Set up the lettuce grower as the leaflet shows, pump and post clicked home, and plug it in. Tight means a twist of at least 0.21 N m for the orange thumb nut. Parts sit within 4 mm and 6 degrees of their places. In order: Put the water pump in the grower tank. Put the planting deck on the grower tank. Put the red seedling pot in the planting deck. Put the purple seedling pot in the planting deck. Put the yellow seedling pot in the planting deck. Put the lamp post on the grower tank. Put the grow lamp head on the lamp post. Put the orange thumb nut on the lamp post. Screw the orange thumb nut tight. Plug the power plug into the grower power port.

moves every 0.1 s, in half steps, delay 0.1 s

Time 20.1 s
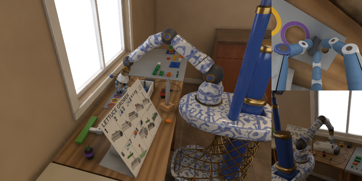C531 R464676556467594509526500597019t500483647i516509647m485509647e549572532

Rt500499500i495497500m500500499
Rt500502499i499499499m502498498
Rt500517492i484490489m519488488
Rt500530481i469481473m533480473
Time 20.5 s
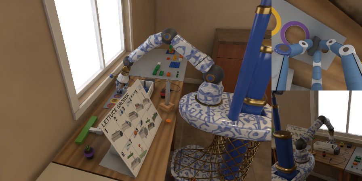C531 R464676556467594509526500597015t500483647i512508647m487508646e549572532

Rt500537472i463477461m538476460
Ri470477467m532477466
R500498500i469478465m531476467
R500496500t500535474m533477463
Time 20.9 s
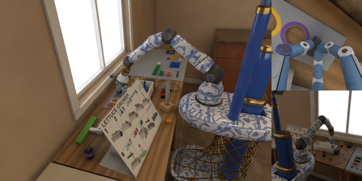C531 R464676556467594509526500597005t500486646i505507643m495507643e549572532

R500484500
R500468500
R500444500
R500420500e527466498
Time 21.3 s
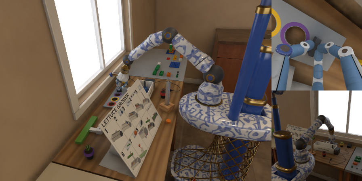C531 R464672556467594509526500597005t500486646i504507643m495507643e550571532

R503404501
R505398501500502500500
R515406502
R532422502497502499500
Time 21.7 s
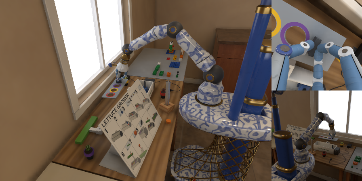C531 R465652556467594510526499596005t500486646i504507643m495507643e556563530

R554444507497502499500
R574466511
R592482512500502500500
R603492512
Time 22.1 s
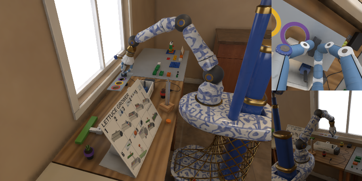C531 R477642558467594510527500596005t500486646i504507643m495507643e567553527

R609498514499502498500
R609500514
R609500514499502498500e571470483
R609498514
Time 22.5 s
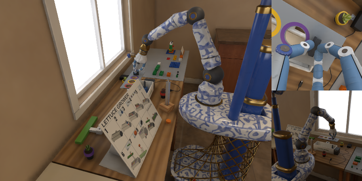C531 R500641561467594510529499596005t500486646i504507643m495507643e582543523

R604498514
R591500511497502499500
R571500509
R545500505
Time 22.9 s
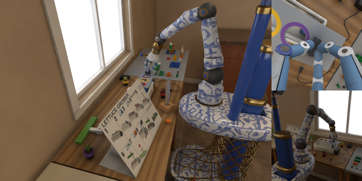C531 R522641564467594511530500595005t500486646i504507643m495507643e596538516

R524500504
hold
R503498501
hold
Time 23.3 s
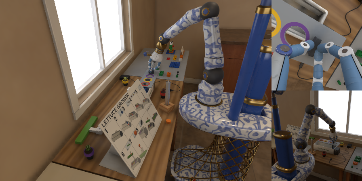C531 R525641564467594510530500595005t500486646i504507643m495507643e597537515

hold
B501504500
B502515501
B505529503
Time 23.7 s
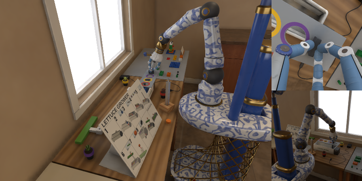C531 R525641564468594510530500595005t500486646i504507643m495507643e597537515

B506540504
B507543504
B506538503
B505527502
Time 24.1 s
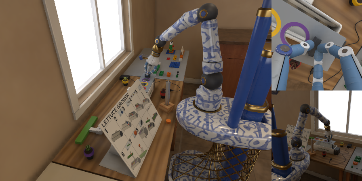C531 R515641545468594510529500596005t500486646i504507643m495507643e588537497

B502512501
hold
hold
hold
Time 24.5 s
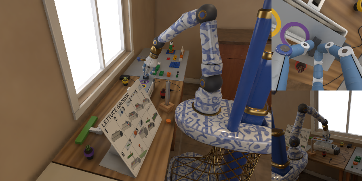C531 R514641543468594510529500596005t500486646i504507643m495507643e587537494

hold
hold
hold
R500514500
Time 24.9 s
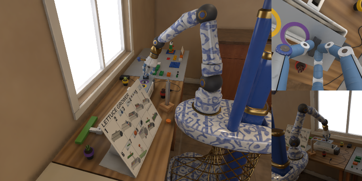C531 R514641543468594510529500596005t500486646i504507643m495507643e587537495

R500530500
R501536502
R500532500
R500520500
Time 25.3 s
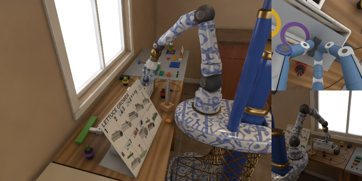C531 R514647543468594510529500596005t500486646i504507643m495507643e586538498

hold
hold
hold
hold
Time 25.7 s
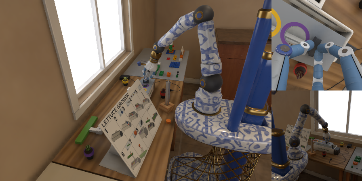C531 R514649543467594510529500596005t500486646i504507643m495507643e585539499

R499500503
R496502509501500502500
R492506518503500501500
R487508526504500502500
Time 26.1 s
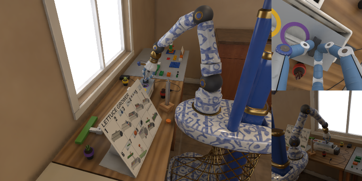C531 R513650544467594510529499596005t500486646i504507643m495507643e585539500

R485510530504502502500
R485512530505502501500
R489518520
R493522511504500502500
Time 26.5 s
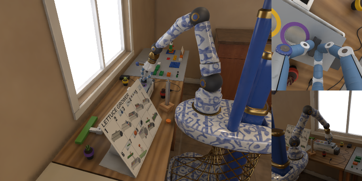C531 R510652550466593514529497595005t500486646i504507643m495507643e582542504

R499518505501500502500
R501512502
R500510500
R499510498
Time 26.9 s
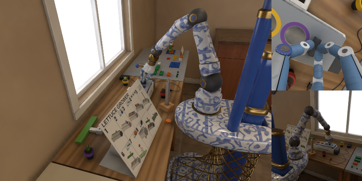C531 R510656552466593514530496595005t500486646i504507643m495507643e580543507

R502508499500498500500
hold
R502502499500498500500
R500502500
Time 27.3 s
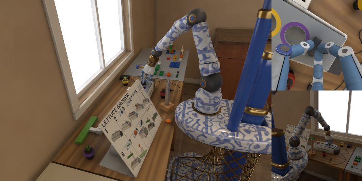C531 R510658552465593514528496596005t500486646i504507643m495507643e580544508

R500504500500500500500
R500504500500502500500
R499504498500504500500
R497504499500504500500
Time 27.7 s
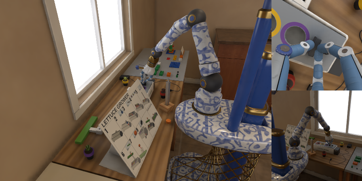C531 R510658552466593515529496596005t500486646i504507643m495507643e579544509

R498504501498504501500
R500504500
R502504499500498500500
R502506499
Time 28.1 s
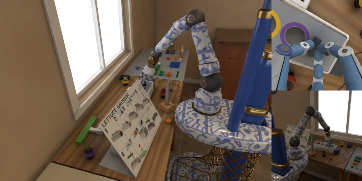C531 R510659552466593515531496595005t500486646i505507643m495507643e578544509

R500506500500498500500
R500506500
Rt500534475
hold
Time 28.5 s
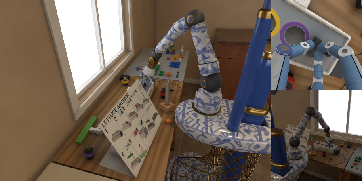C531 R510661552466593515530496595005t500486645i504507643m495507643e578545510

hold
R500502500t500527483i475482476m527481475
Rt500510495i490493493m511493493
Rt500499500i501500500m500500501
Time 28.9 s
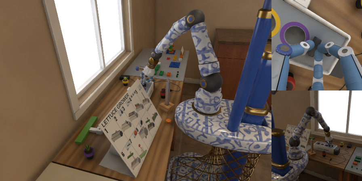C531 R510661552465593515530496595005t500486646i505507643m495507644e578545510

R500498500t500499500i501501500m499500500
R500494500t500499500i501501500m499500500
R500486500t500499499i501501499m498500499
R500472500t500495500i506503501m493502500
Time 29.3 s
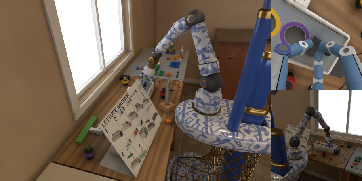C531 R510660552466593515530496595011t500483646i507509644m492509645e578545509

R503462498t500488500i514506502m485506501
R524454490500502500500t500483501i519508503m481508502
R544452481497508499500t500482501i521509502m480509502
R550464478491530501500t500487500i516507501m485507501
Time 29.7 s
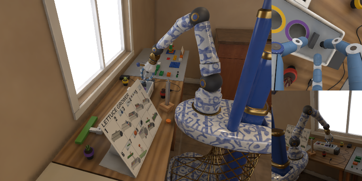C531 R513652550466593515531496595041t500469646i522515646m477515646e582542504

R543482482482552501500t500493500
R536496486479564503500i505502500
R534498487479568503500
R533498485479570503500m499500500
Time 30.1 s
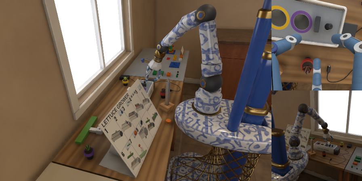C531 R522648547470594516564508576065t500459647i534520646m466521646e586537495

R533500485480572502500
R534500487483572503500
R534500487483572503500
R533500485483572503500
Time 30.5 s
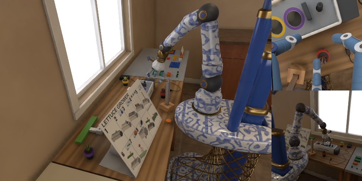C531 R530648544476596517593518532065t500459647i535520646m465520646e587536489

R533500485486570504500
R538508485489564504500
R542518485490554503500
R544530484494532501500
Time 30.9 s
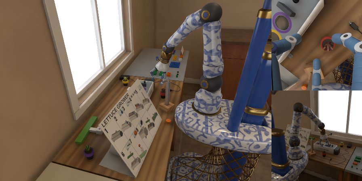C531 R538650541481597517596522483065t500459647i535520646m465520646e588535484

R541536483497512499500
R526526489
hold
hold
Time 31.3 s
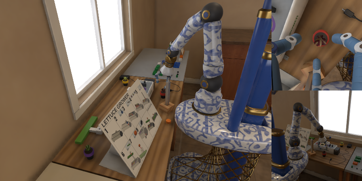C531 R544655538483597517594521473065t500459647i535520646m465520646e589535484

hold
R503516501495500499500
R504536502491498496500e487510545
R503554505486498496500
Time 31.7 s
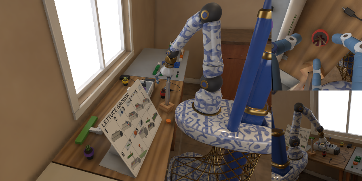C531 R545658538484598515594520472065t500459647i535520646m465520646e588535486

R500562504485500497500
R499558503486500496500
R500548500492498498500
R500530500
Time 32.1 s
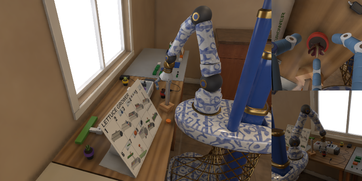C531 R545670538487599505595514471065t500459647i535520646m465520646e583540500

R500516500500500500500
R502508499
R500502500
hold
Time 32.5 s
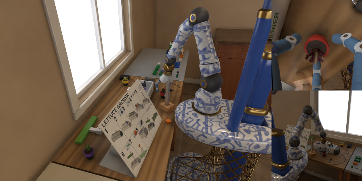C531 R545673538487599504595514472065t500459647i535520646m465520646e581542504

hold
Rt500503500i498499500m502499500
Rt500505500i496498500m504497500
Rt500505500
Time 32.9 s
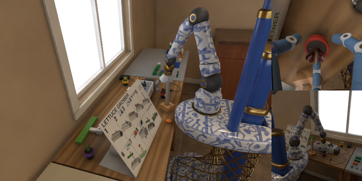C531 R545673538487599504595514472063t500461647i534520646m466520646e581542504

Rt500505500i496498500m504498500
Rt500505500i496497500m504498500
Rt500505500m504498500
Rt500505500i496498500m504498500
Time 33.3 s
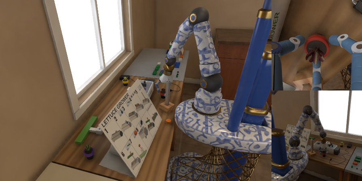C531 R545673538487599504595514472051t500467647i530517646m471517646e581542504

Rt500505500i496498500m504498500
Rt500500499i496498500m499500500
Rt500503499i497498499m503497499
Rt500507498i493495498m509494497
